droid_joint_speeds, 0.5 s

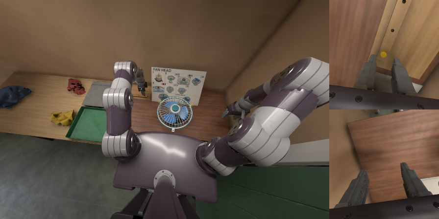R joints 33 11 35 107 -1 26 -33, 328 -364 229, -1 0 -100, -1 100 0, 60. L joints 9 63 20 60 0 38 -89, 549 264 79, -1 0 -100, 99 17 -1, 30. Torso joints 778. Base. Camera 5 8 873, 45 6 -89, 13 -99 0

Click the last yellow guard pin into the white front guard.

[0.00, 0.00, 0.00, 0.00, 0.00, 0.00, 0.00, 0.36, 0.00, 0.17, -0.01, -0.11, 0.00, -0.05, 0.00, 0.68, 0.000, 0.000, 0.000, 0.000]
